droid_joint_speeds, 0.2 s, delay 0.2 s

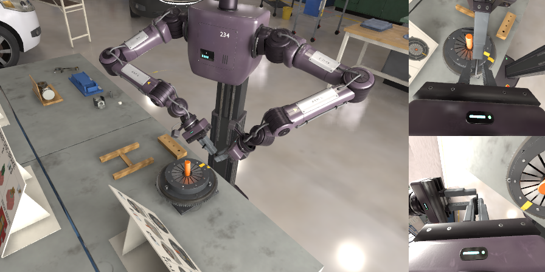R joints 62 33 -90 112 -36 -10 -29, 359 119 240, 0 74 -67, 0 -67 -74, 6. L joints 58 77 -85 121 -44 14 39, 359 152 226, 0 -67 -74, -100 0 0, 24. Torso joints 885. Base. Camera 1138 446 951, -72 -34 -61, -46 89 5

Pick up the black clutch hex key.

[0.02, 0.00, -0.01, 0.01, -0.02, -0.02, -0.02, 1.00, 0.07, 0.30, 0.10, -0.02, -0.16, 0.31, -0.15, 0.78, 0.000, 0.000, 0.000, 0.00]
